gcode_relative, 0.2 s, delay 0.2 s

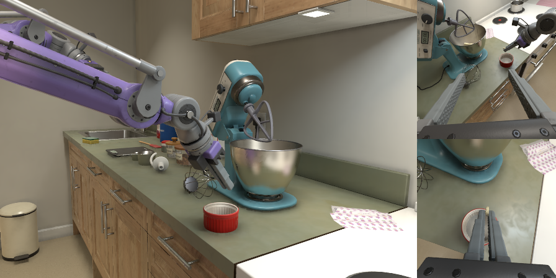R 538 -100 109, 62 13 -77, 24 -97 3, 5. L 371 182 330, 65 -54 -53, -66 -75 -4, 80. Camera 93 -731 334, 52 84 -14, 85 -53 1

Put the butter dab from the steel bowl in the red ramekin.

T1 G91 G1 X-4.4 Y0.3 Z-5.0 A0.1 B0.1 C0.0 S6.5
